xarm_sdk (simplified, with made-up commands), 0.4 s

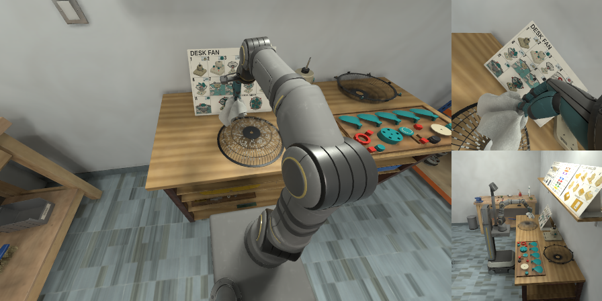R 511 28 197, 0 0 -100, 100 -1 0, 0, tips 19 42 102, 19 53 107, 5 35 101. Base. Head -9 53. Camera 13 148 533, 60 -9 -79, -15 -99 0
arm.set_servo_cartesian([511.4, 28.1, 197.3, -180.0, 0.1, 89.6])
arm.set_gripper_position(0)
arm.move_thumb(19.0, 41.7, 101.9)
arm.move_index(19.0, 52.7, 107.4)
arm.move_middle(4.9, 35.2, 100.8)
base.move(0.0, 0.0, 0.0)
head.move(-8.5, 52.6)

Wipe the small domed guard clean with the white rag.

arm.set_servo_cartesian([511.5, 28.2, 197.3, -180.0, 0.1, 89.6])
arm.move_thumb(18.7, 70.3, 82.5)
arm.move_index(15.2, 19.0, 90.0)
arm.move_middle(3.7, 32.4, 99.0)
base.move(0.1, -0.2, 0.0)
